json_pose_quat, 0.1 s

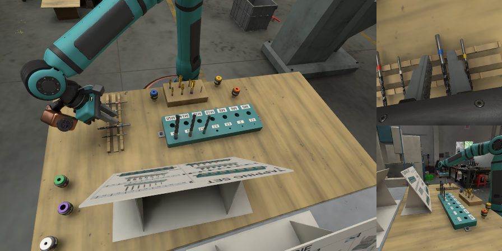R 314 -441 74, 13 54 -83, 97 -23 0, 22. Camera 751 -438 627, -46 33 -83, 45 89 11
{"arm": {"position": [0.314, -0.441, 0.074], "rotation": [0.179, -0.751, -0.594, -0.226], "gripper": 0.022}}

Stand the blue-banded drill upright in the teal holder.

{"arm": {"position": [0.311, -0.451, 0.053], "rotation": [0.190, -0.745, -0.592, -0.242]}}
